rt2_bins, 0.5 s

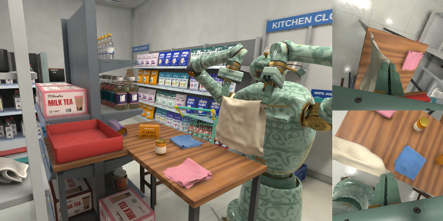R 437 -70 263, 38 -1 -93, 60 -76 25, 2. L 438 137 259, 38 0 -93, 92 9 38, 2. Base. Camera 1204 544 374, -57 -80 -20, -82 58 2

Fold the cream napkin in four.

0 107 117 106 127 132 128 254 108 118 102 129 133 128 255 128 128 128
